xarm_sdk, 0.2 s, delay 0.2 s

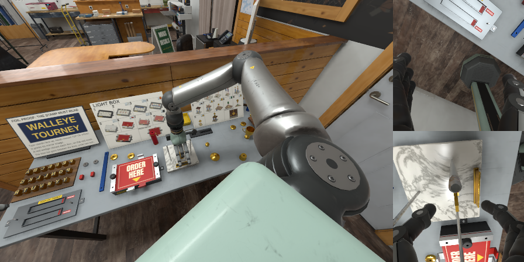R 483 -236 121, -7 2 -100, -93 36 7, 66, tips 0 -43 145, 23 103 129, 0 41 146, -23 101 131. L 542 421 291, 0 0 -100, 11 -99 0, 126, tips 0 76 145, 23 -74 147, 0 -74 147, -23 -74 147. Base. Camera 116 -48 734, 51 -42 -75, -63 -77 0
right.set_servo_cartesian([483.0, -235.9, 121.3, 175.9, -0.1, -111.0])
right.set_gripper_position(446)
right.move_thumb(0.0, -42.7, 144.9)
right.move_index(23.0, 102.9, 128.8)
right.move_middle(0.0, 41.1, 146.4)
right.move_ring(-23.0, 100.7, 131.0)
left.set_servo_cartesian([542.4, 420.7, 291.3, 179.9, 0.0, 6.4])
left.set_gripper_position(850)
left.move_thumb(0.0, 75.7, 144.9)
left.move_index(23.0, -74.0, 146.6)
left.move_middle(0.0, -74.0, 146.6)
left.move_ring(-23.0, -74.0, 146.6)
base.move(0.0, 0.0, 0.0)

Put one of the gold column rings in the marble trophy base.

right.set_servo_cartesian([443.2, -322.2, 131.9, 175.7, -0.2, -111.0])
right.set_gripper_position(450)
right.move_index(23.0, 103.6, 129.1)
right.move_middle(0.0, 41.2, 146.5)
right.move_ring(-23.0, 103.0, 128.7)
left.set_servo_cartesian([542.7, 420.3, 291.4, 179.9, 0.0, 6.4])
